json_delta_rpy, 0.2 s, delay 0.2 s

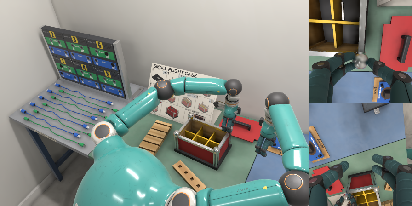R 498 -269 248, 0 0 -100, -100 0 0, 45, tips 0 -32 145, 12 30 146, -12 30 147. L 574 -49 154, -3 -1 -100, 98 21 -3, 22, tips 0 21 145, 12 -19 146, -12 -18 147. Base. Camera -223 -549 1124, 46 61 -65, 73 -68 -12

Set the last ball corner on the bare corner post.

{"left": {"position": {"x": -0.3, "y": -0.1, "z": -2.1}, "grip": 0.06}}
